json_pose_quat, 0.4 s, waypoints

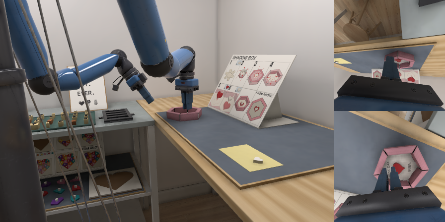R 599 -143 64, 0 0 -100, 25 97 0, 12. L 508 -8 102, 21 -54 -82, 93 36 0, 0. Base. Camera -394 -588 307, 85 47 -23, 48 -88 -4
{"right": {"position": [0.599, -0.143, 0.064], "rotation": [0.001, 0.126, 0.992, -0.001], "gripper": 0.012}, "left": {"position": [0.508, -0.008, 0.102], "rotation": [0.248, 0.541, 0.785, -0.171], "gripper": 0.000}, "base": [0.000, 0.000, 0.000]}

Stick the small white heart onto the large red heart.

{"right": {"position": [0.515, -0.231, 0.065], "rotation": [-0.001, 0.001, 1.000, -0.001], "gripper": 0.043}, "left": {"position": [0.507, -0.009, 0.103], "rotation": [0.249, 0.541, 0.785, -0.169]}}
